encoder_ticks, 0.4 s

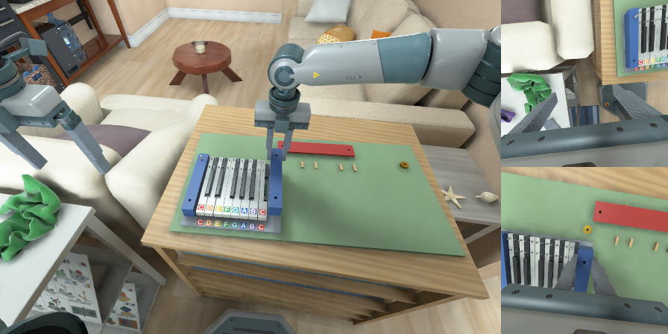R joints 98 19 -103 99 -84 78 -101, 581 -26 105, 0 0 -100, 0 -100 0, 31. L joints 116 78 -97 133 -74 100 -124, 395 400 236, 0 0 -100, 0 -100 0, 128. Torso joints 666. Base. Camera 132 9 586, 64 6 -77, 9 -100 0
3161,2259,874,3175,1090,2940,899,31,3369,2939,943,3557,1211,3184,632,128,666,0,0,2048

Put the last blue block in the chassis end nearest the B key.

3147,2255,856,3172,1076,2919,900,0,3368,2939,943,3558,1210,3184,631,128,667,0,0,2048
